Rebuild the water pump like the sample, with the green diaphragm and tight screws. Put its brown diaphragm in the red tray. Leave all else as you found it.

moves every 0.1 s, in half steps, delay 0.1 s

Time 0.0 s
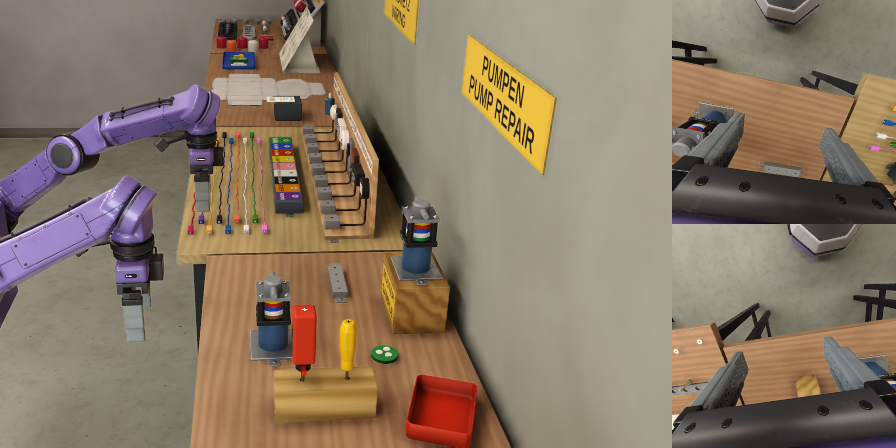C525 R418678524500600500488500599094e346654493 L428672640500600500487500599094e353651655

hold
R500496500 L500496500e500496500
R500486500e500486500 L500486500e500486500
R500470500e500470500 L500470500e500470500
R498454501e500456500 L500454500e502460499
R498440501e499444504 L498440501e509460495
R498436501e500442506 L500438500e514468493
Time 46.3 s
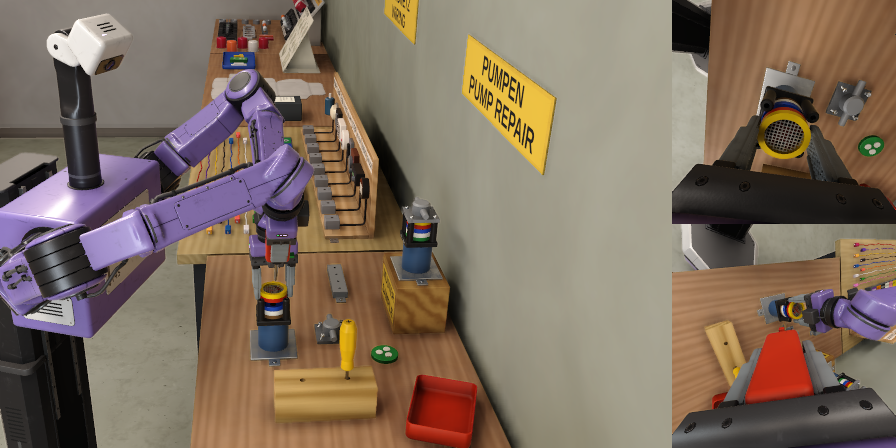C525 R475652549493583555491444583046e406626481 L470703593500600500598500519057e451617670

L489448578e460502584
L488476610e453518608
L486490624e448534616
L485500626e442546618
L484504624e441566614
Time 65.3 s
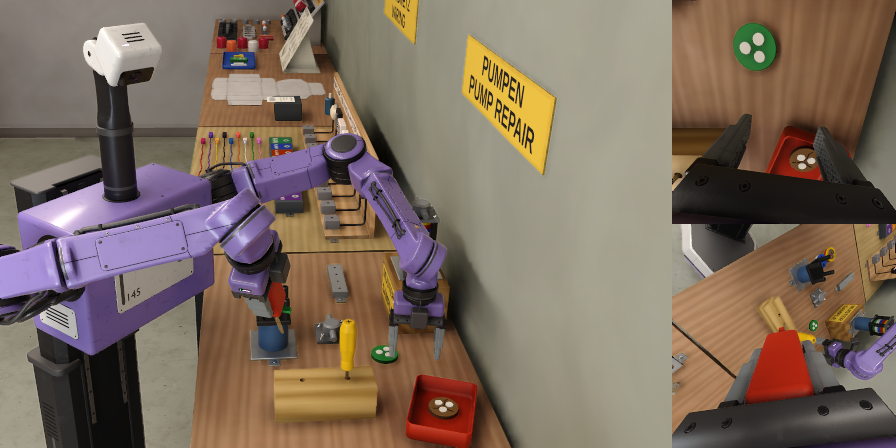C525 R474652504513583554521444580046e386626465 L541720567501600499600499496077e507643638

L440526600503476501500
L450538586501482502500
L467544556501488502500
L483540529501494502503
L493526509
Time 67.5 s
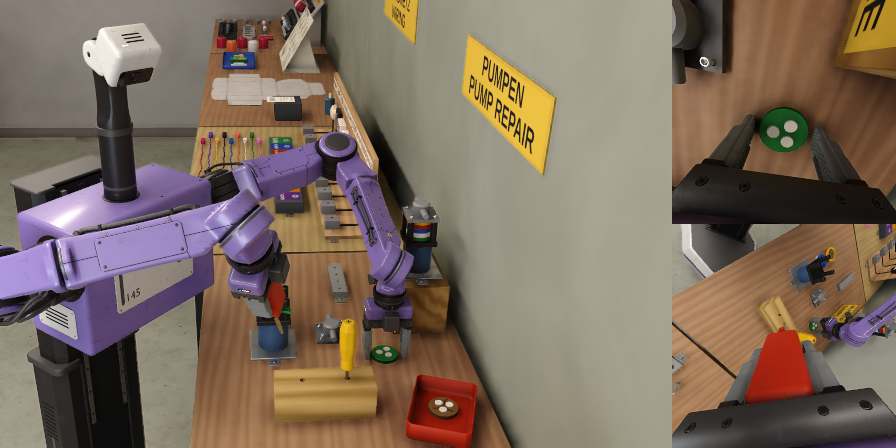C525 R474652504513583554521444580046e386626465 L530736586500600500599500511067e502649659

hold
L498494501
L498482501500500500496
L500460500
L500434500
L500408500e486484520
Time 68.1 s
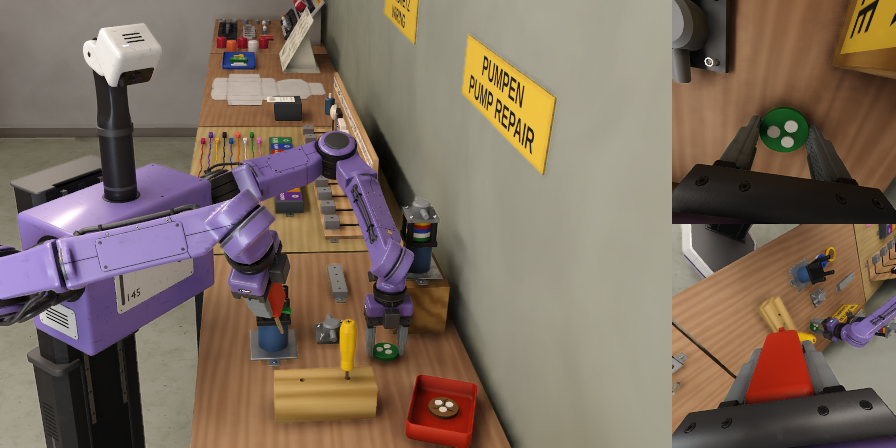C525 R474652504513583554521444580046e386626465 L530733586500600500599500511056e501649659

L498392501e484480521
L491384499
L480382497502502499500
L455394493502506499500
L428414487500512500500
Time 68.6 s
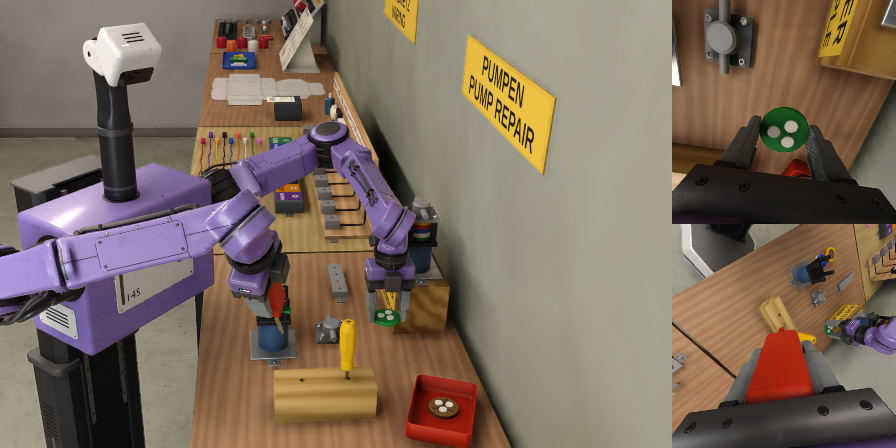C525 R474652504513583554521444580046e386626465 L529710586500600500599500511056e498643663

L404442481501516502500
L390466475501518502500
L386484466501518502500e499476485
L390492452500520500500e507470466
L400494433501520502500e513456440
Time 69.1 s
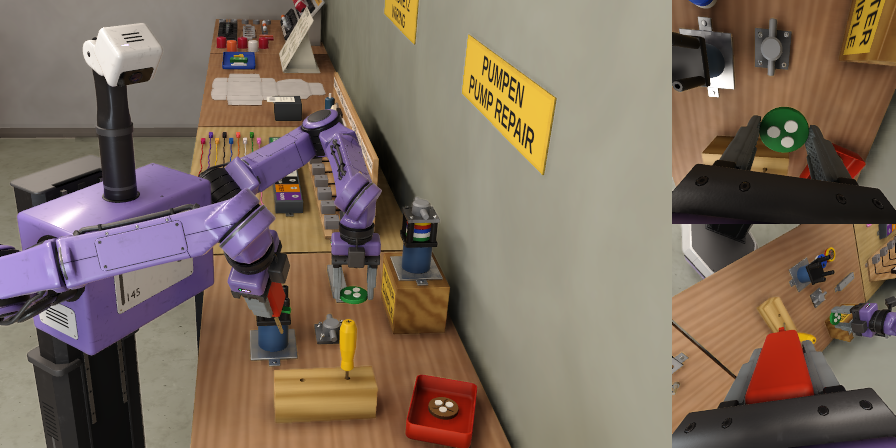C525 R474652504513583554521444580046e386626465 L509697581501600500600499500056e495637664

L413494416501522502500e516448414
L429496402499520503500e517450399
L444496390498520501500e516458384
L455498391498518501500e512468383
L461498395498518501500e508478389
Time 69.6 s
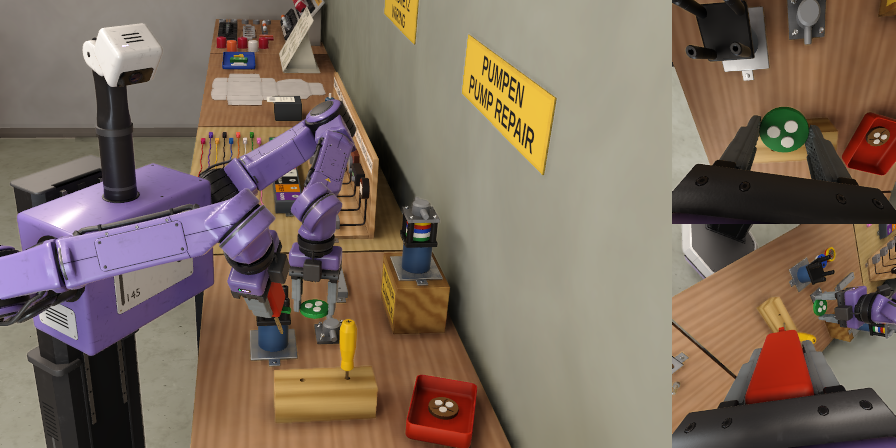C525 R474652504513583554521444580046e386626465 L491695563500600501599500484056e498626645

L469506418498514501500
L480514448
L489518476498504501500
L497512492
hold
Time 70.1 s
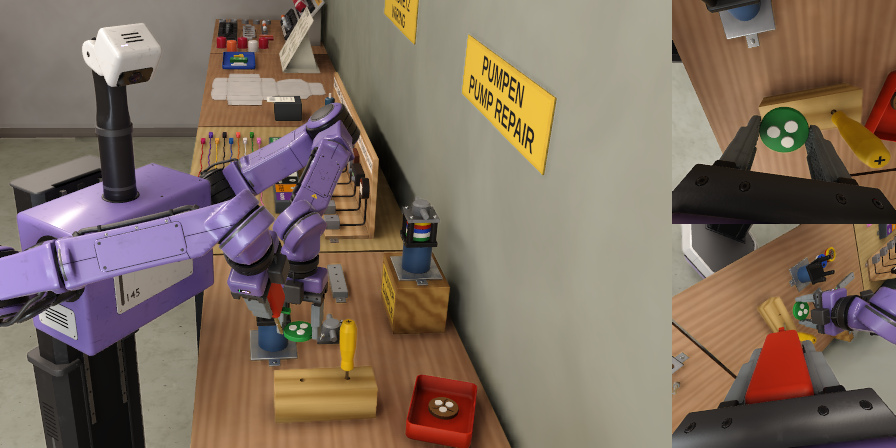C525 R474652504513583554521444580046e386626465 L485697547500600501597500475056e499624627

hold
hold
B500500501
B496500509
B489500524
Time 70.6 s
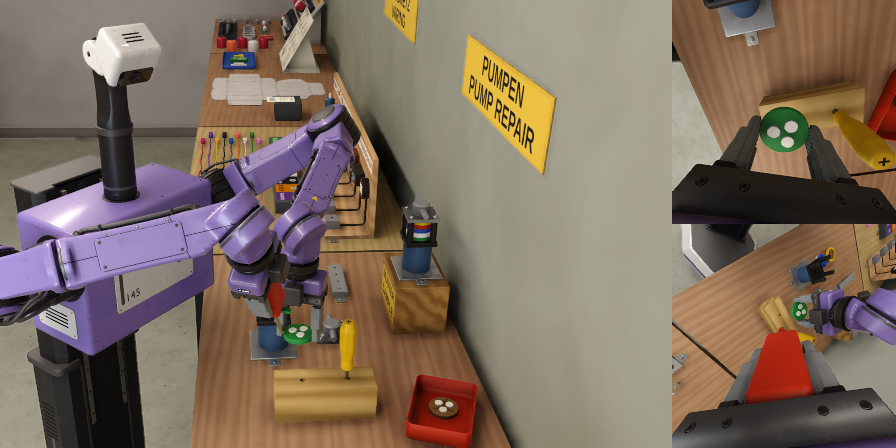C525 R474652504513583554521444580046e386626465 L485698546500600500597500475056e499624627

L499500504 B480499541
R498494511 L497498510 B473499551
B468499556
B467499558
R497498497 B468499560
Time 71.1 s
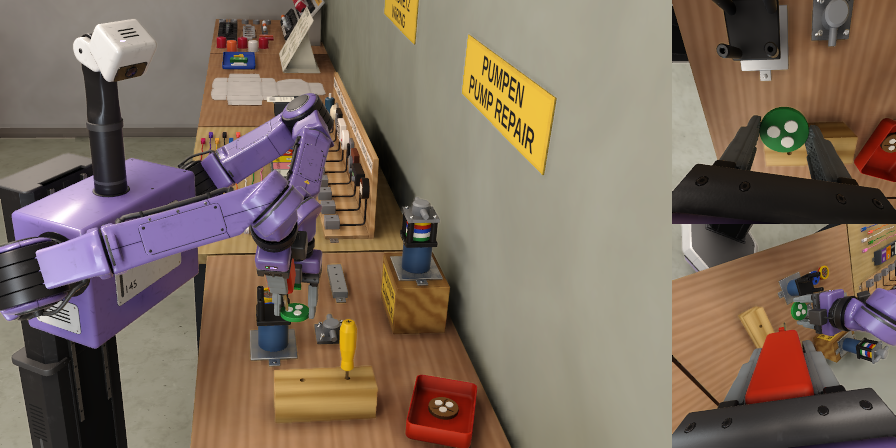C525 R478652526503583555507444583046e398626471 L481698569500600500600500492056e482624651

B472499555
B477500544
B484500529
R501498496 B492501513
R499500490 L502500493
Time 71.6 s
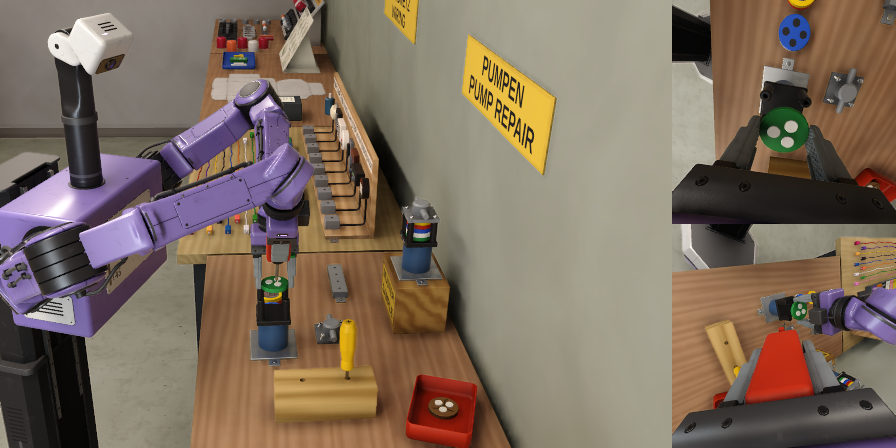C525 R475652550493583555491445583046e407626481 L470698593500600500599500510056e456624673

R501500491
L503502497
hold
hold
hold
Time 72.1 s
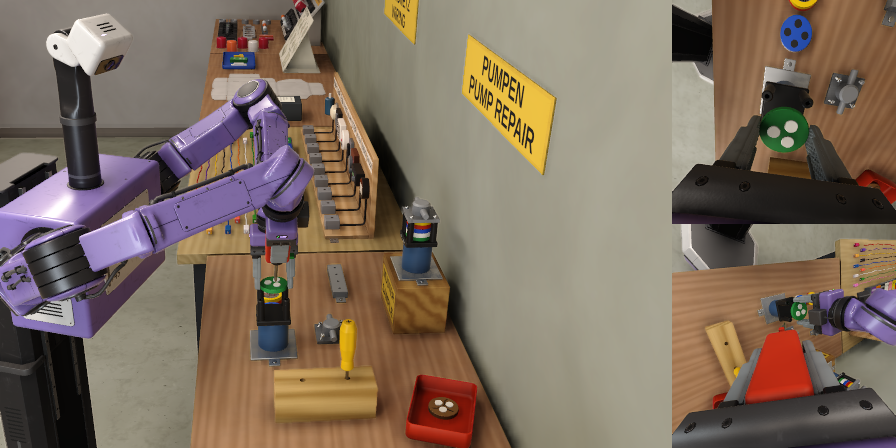C525 R475652549493583555491444582046e406626481 L470698592500600500599500511056e455624673

hold
hold
hold
hold
hold
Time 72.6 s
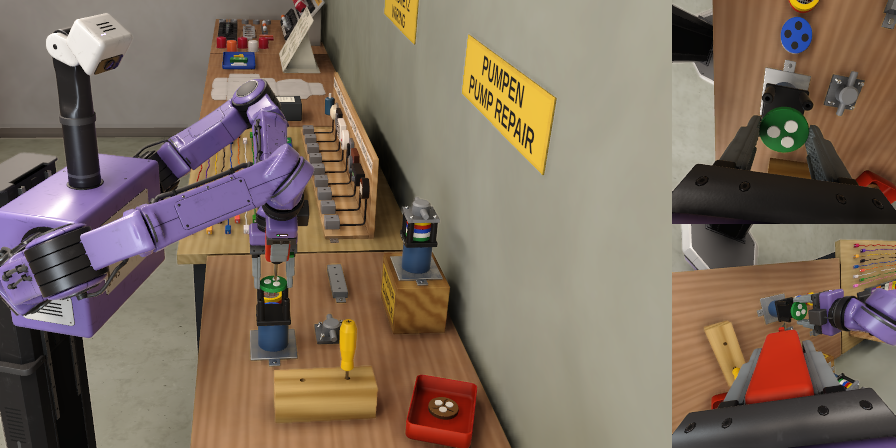C525 R475652549493583555491444583046e407626481 L470698593500600500599500511056e455624673

L499510503 B500500500
L499522503
L499542503
L499556503
L498564501
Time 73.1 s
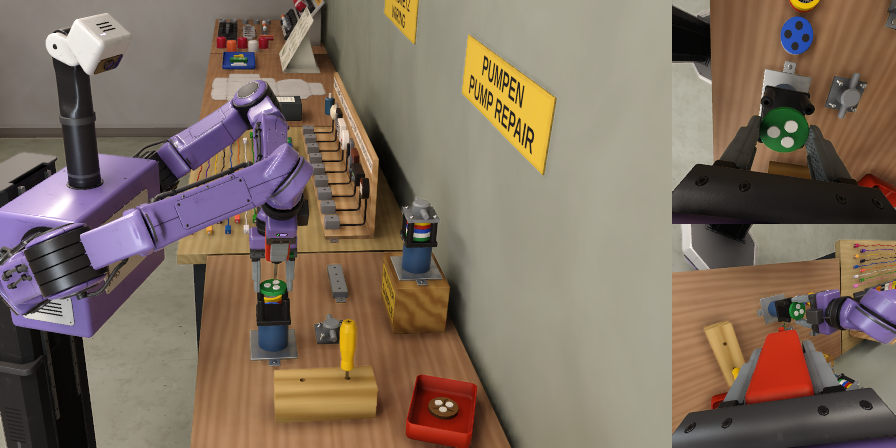C525 R475652550493583555491444583046e407626481 L470701593500600500599500511056e456625673

L498562501e519530493
L498548501
L498532501
L498516501
hold
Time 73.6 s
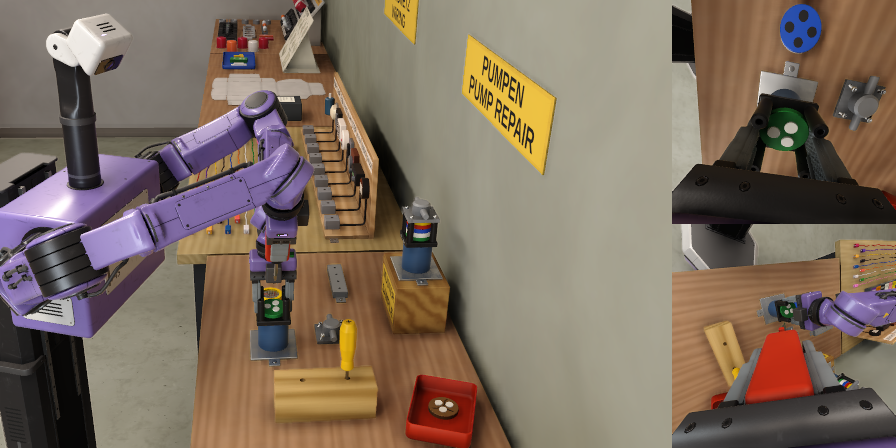C525 R475652550493583555491444583046e407626481 L470714593500600500599500511056e459630672

hold
hold
L500502500500500500531
hold
hold
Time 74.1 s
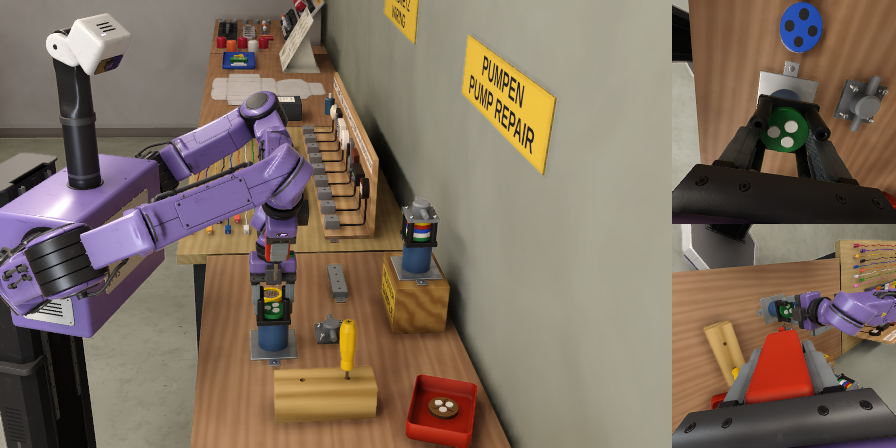C525 R475652550493583555491444583046e407626481 L470714593500600500599500511072e459631672

hold
L499500503500500500505
L498500511
L496502525
L493506551
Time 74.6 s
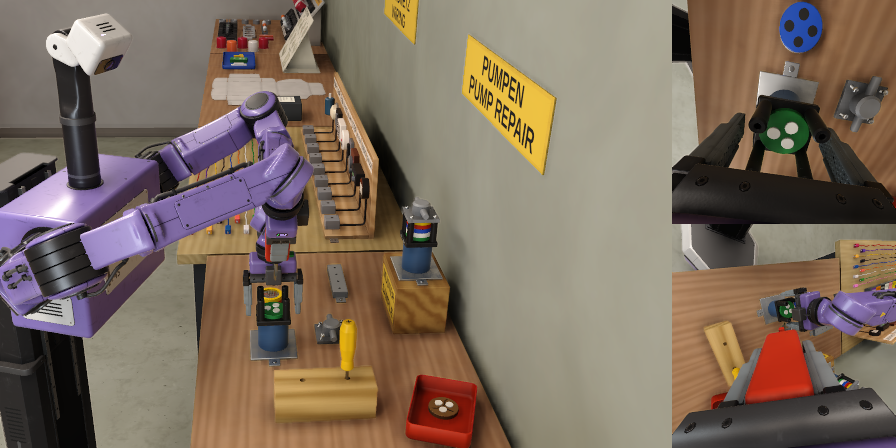C525 R475652550493583555491444583046e407626481 L470715594500600500599500511092e459631672

L491512575500498500500
L489526595500494500500e469526587
L489538601501492502500e466538590
L489548595501490502500e465544587
L491550584500490500500e464542572
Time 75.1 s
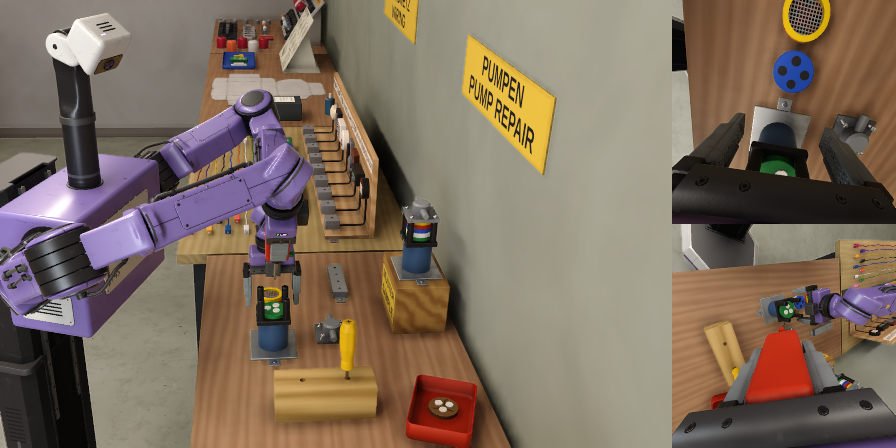C525 R475652550493583555491444583046e407626481 L468719610500600499599500514092e454634688

L492540560502492499500e472536554
L493526541502494499500e480526534
L497512520e491510516
hold
hold
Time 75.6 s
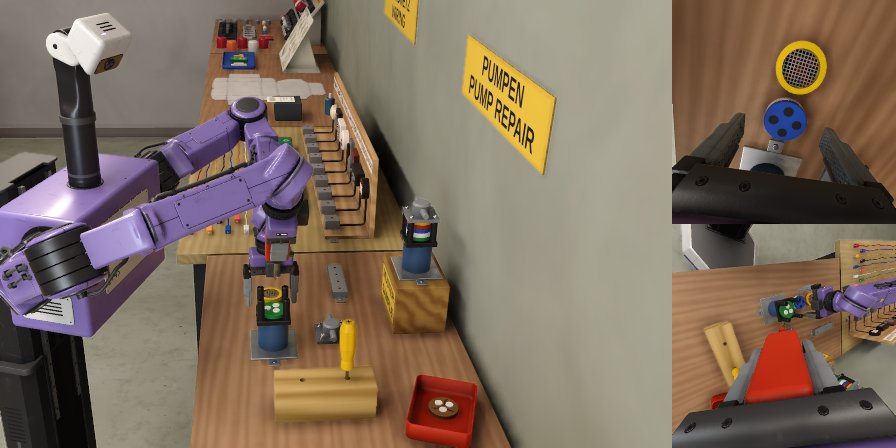C525 R475652550493583555491444583046e407626481 L467727623500600500598500519092e448642700

hold
L500508500500500500492
L500516500500500500478
L502532499
L502540499
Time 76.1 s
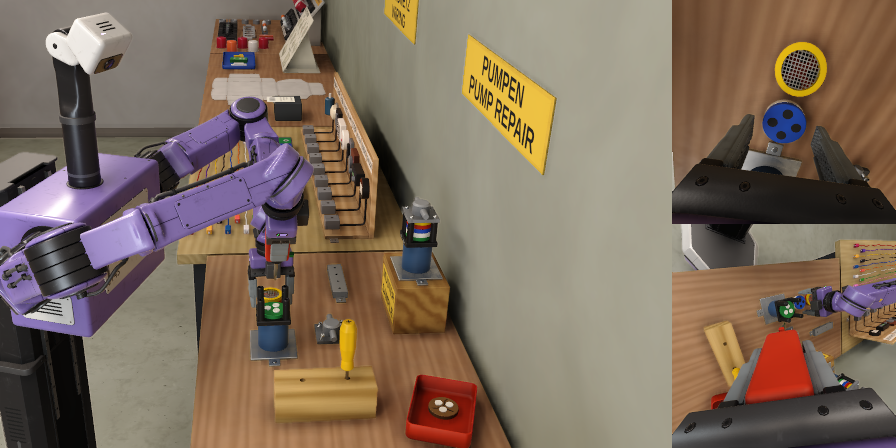C525 R475652550493583555491444583046e407626481 L467728624500600500598500520070e448642699

L502540499
L501530502
L500516500
L498506501
hold
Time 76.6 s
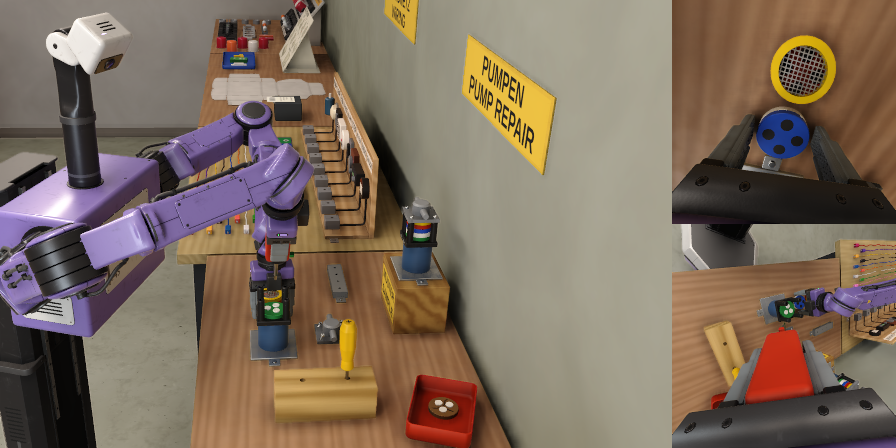C525 R475652550493583555491444583046e407626481 L467736624500600500598500519070e451644697

hold
L500498500500500500483
hold
hold
hold
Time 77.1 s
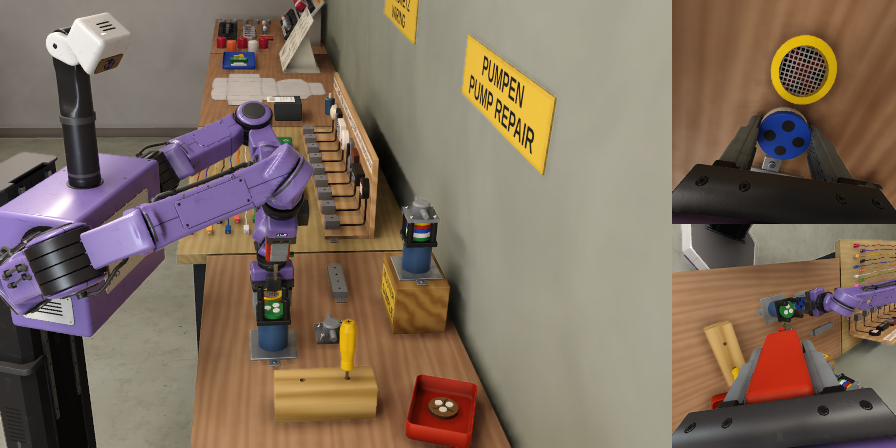C525 R475652550493583555491444583046e407626481 L467736624500600500598500519057e451644697

L498492501
L498480501500500500495
L500456500e485490512
L500426500e476480517
L500398500e470472517
L499378498
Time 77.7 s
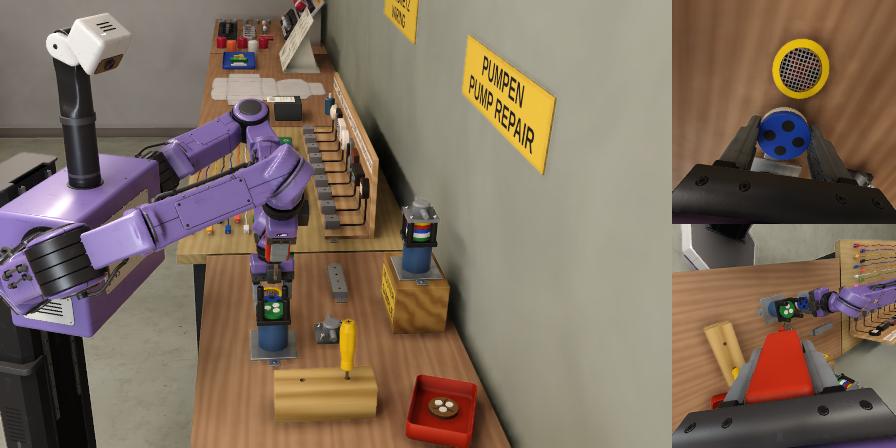C525 R475652550493583555491444583046e407626481 L467729624500600500598500519057e448642699

L500374487
L501376468
L504398439
L510428407e532438417
L511462388e548450396
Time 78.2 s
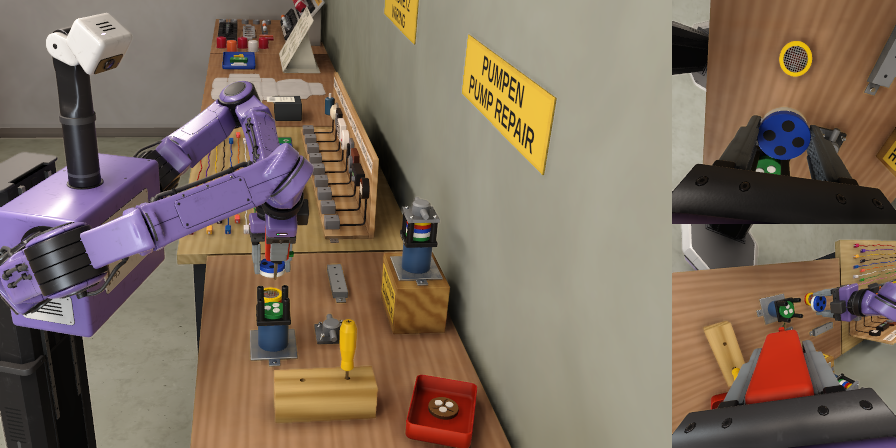C525 R475652550493583555491444583046e407626481 L468702619500600500598500520057e444630697

L512490383e551466391
L510504401e541480405
L506510428e529494431
L502508459497498499500
L500506483
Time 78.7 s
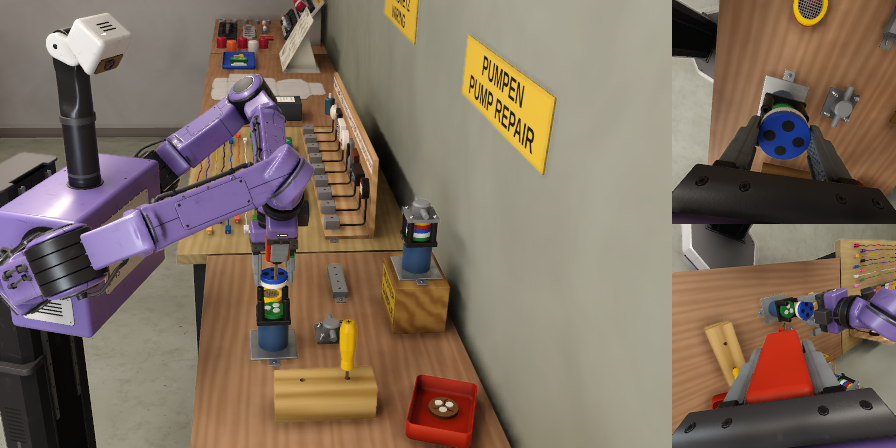C525 R475652549493583555491444583046e407626481 L470698596500600501598500519057e453622675

hold
hold
L500500500
hold
L500504500
L500512500
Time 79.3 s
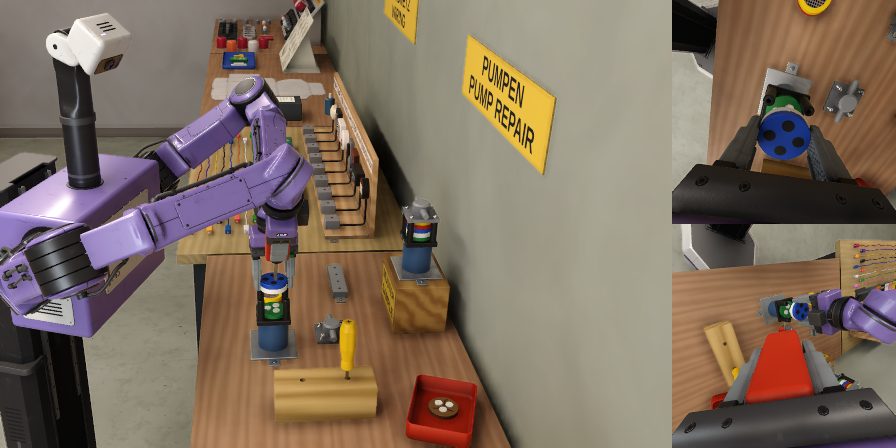C525 R475652550493583555491444583046e407626481 L470699594500600500598500520057e454622673

L498524501
L498540501
L498550501
L500554500
L499544498
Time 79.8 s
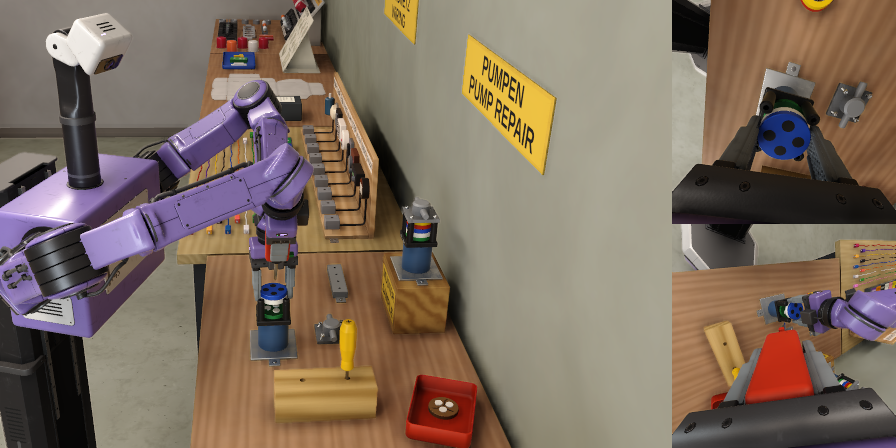C525 R475652550493583555491444583046e407626481 L470707594500600500598500520057e456624672

L500530500e511518496
L500516500
hold
L500502500
hold
hold
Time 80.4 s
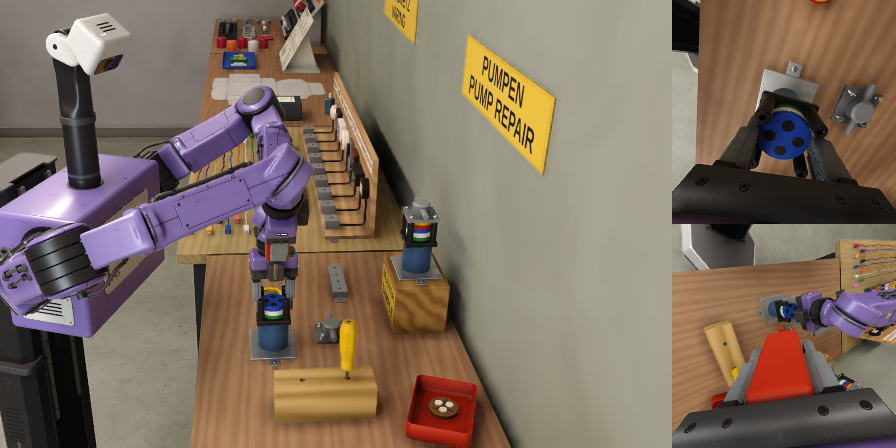C525 R475652550493583555491444583046e407626481 L470712593500600500598500520057e458627671

L500502500500500500531
hold
hold
hold
L498500507500500500504
L497500520
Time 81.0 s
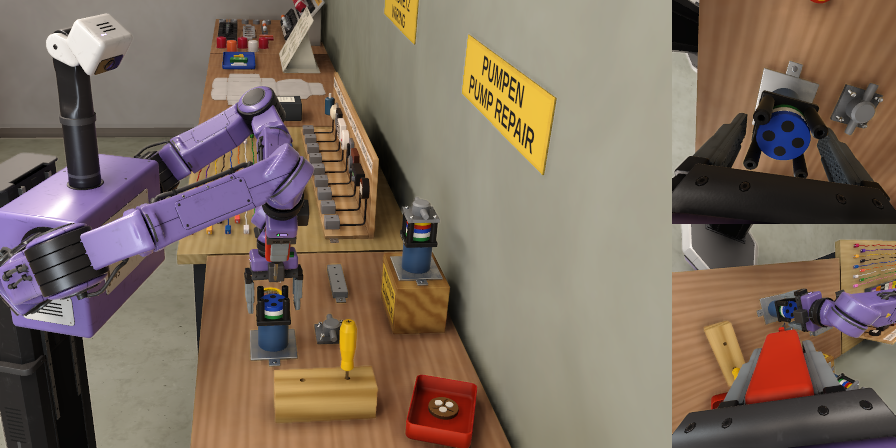C525 R475652550493583555491444583046e407626481 L470712593500600500598500520088e458628671

L494504544
L491510575
L488518600e466524597
L486528617e456540611
L486538622e449552613
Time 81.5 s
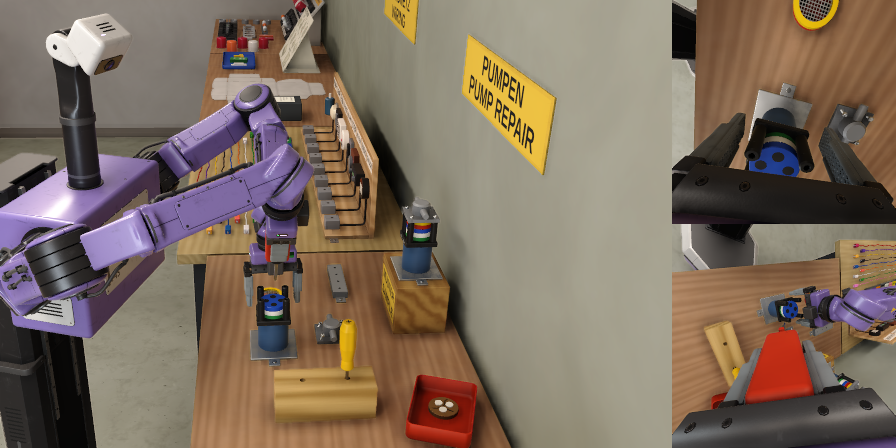C525 R475652549493583555491444582046e407626481 L469714602500600500598500520092e454629682

L486544624e438562613
L485546615e430572607
L486544611
L488538593
L492526568
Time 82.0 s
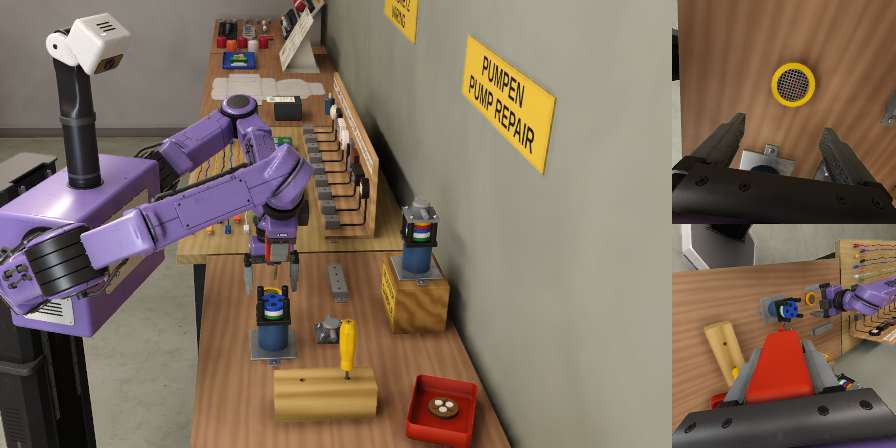C525 R475652550493583555491444583046e407626481 L467722629500600499598500520092e440644708

L495516540
hold
hold
hold
hold
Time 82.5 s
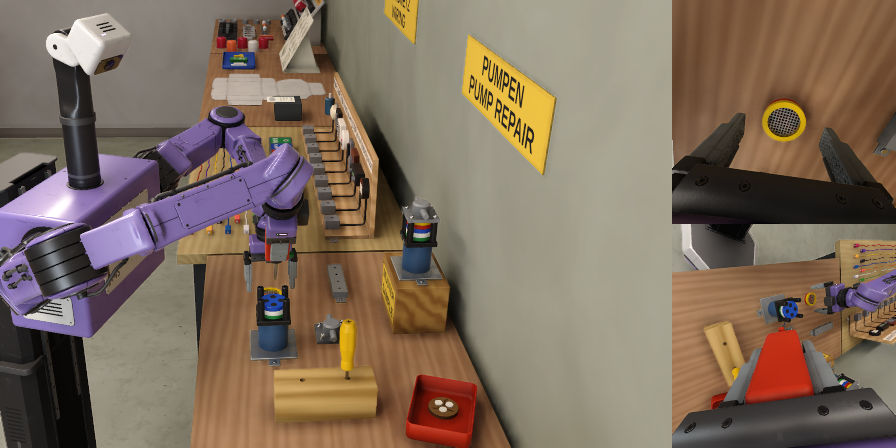C525 R475652550493583555491444583046e407626481 L465727640500600500598500520092e431652715

L499500503
hold
hold
L500506500500500500493
L500516500500500500478
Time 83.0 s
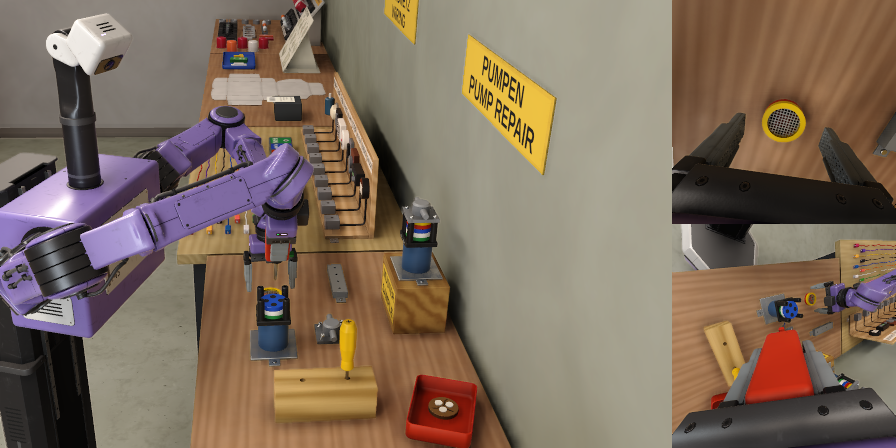C525 R475652550493583555491444583046e407626481 L465727641500600500598500520092e431652715

L498530501
L499540503
L499538503
L500528500
L500514500
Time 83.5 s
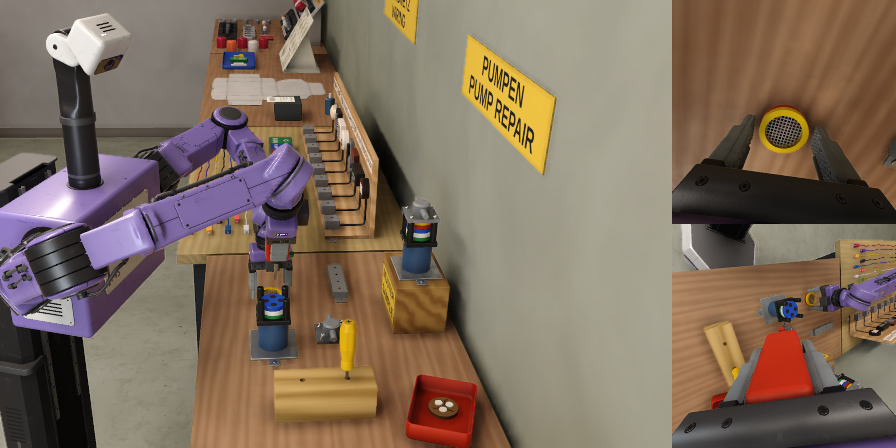C525 R475652550493583555491444583046e407626481 L465734641500600500598500520070e433653714

hold
hold
hold
L498500501500500500484
hold
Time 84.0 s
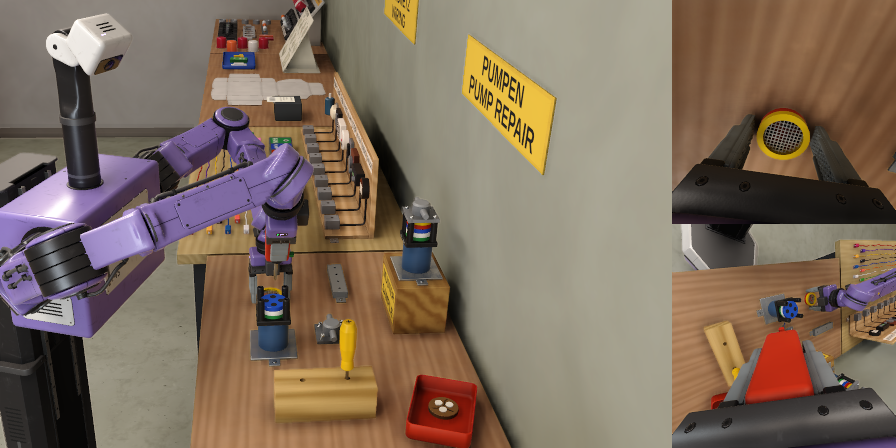C525 R475652550493583555491444583046e407626481 L465736641500600500598500520067e434653714

hold
L500500500500500500495
L500494500
L500482500
L499460498
L500434500
L500410500
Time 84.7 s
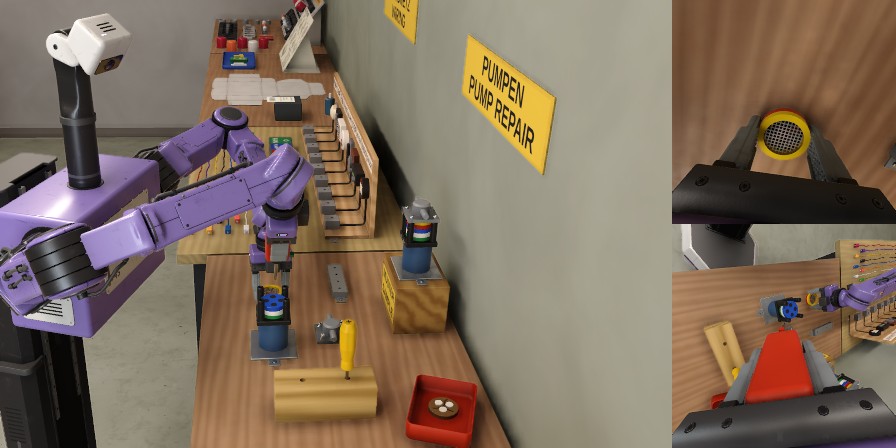C525 R475652550493583555491444583046e407626481 L465733641500600500598500520057e433653714

L498392501
L499384490
L501384474e511452483
L505398449e532424463
L509420423e548404438
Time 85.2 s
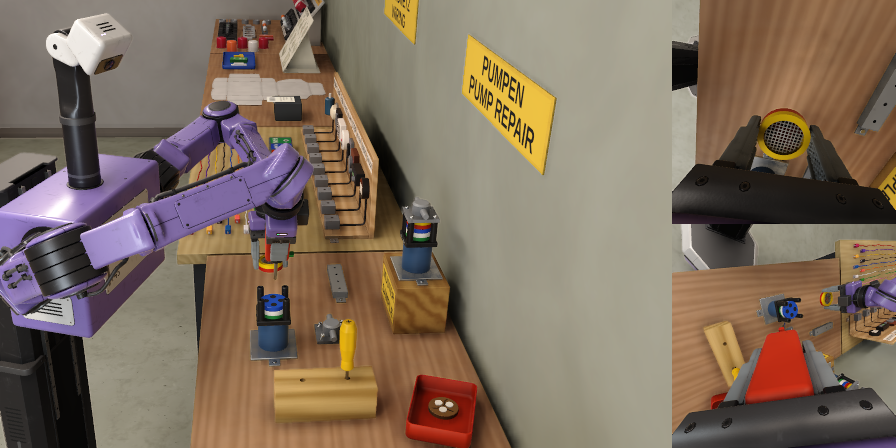C525 R475652550493583555491444583046e407626481 L465710639500600500598500520057e429648715

L512446400
L513468385
L512484377
L511494375e563446389
L511500382496502499500
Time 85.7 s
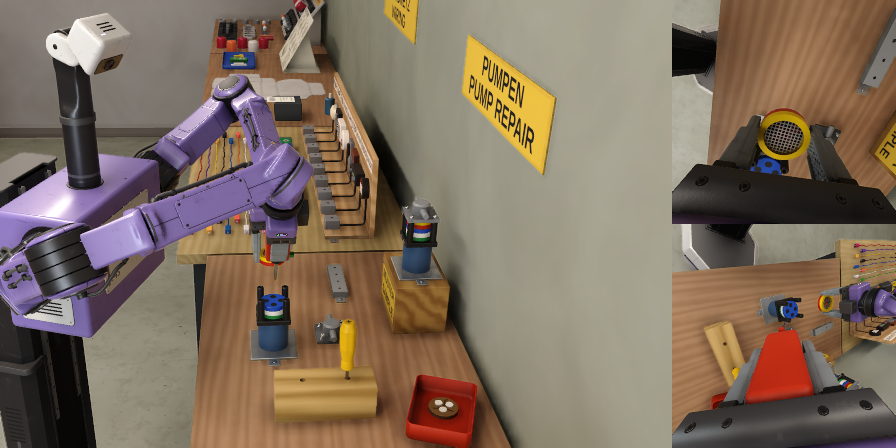C525 R475652550493583555491444583046e407626481 L468697618499600501598500520057e442626696

L510508390
L509512410
L505512435
L504508463
L500504483
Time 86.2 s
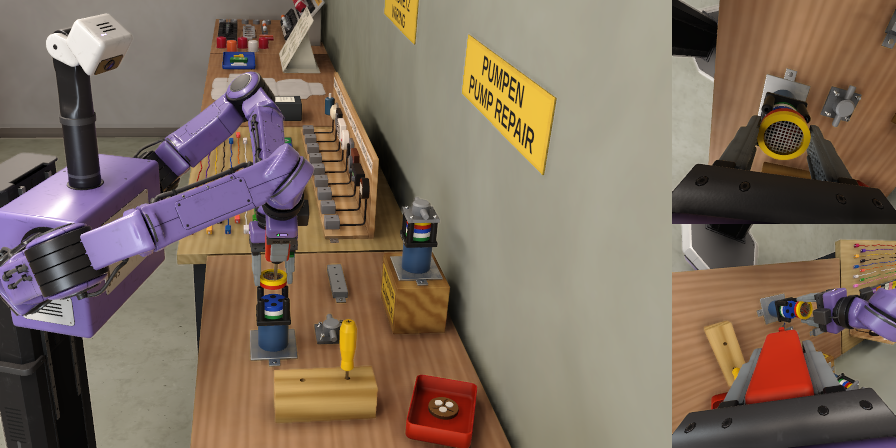C525 R475652549493583555491444583046e407626481 L470699596499600500598500519057e452620675

hold
hold
hold
hold
L501508502
L501518502e508510499
